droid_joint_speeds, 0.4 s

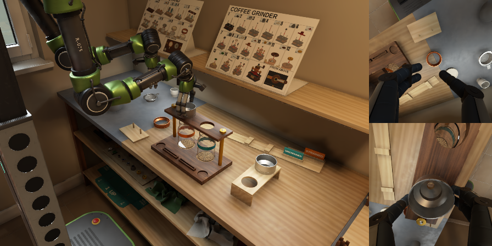R joints 9 -2 106 20 -70 148, 509 -250 1032, -1 0 -100, -93 -38 1, 74, tips 0 -45 145, 12 46 147, -12 46 147. L joints -36 17 89 -42 -105 -97, 511 -8 1070, 0 0 -100, 53 85 0, 34, tips 0 26 146, 12 -25 147, -12 -25 147. Torso joints 844. Base. Camera -247 -1043 1623, 58 62 -52, 73 -68 0

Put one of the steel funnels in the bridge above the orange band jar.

[0.00, 0.00, 0.00, 0.00, 0.00, 0.00, 0.37, 0.000, -0.035, 0.001, 0.000, 0.031, 0.000, 0.000, 0.031, 0.001, 0.23, -0.03, 0.01, 0.00, 0.17, -0.08, 0.26, 0.000, 0.075, 0.000, 0.000, -0.074, 0.001, 0.000, -0.074, 0.000, 0.000, 0.000, 0.000, 0.000]
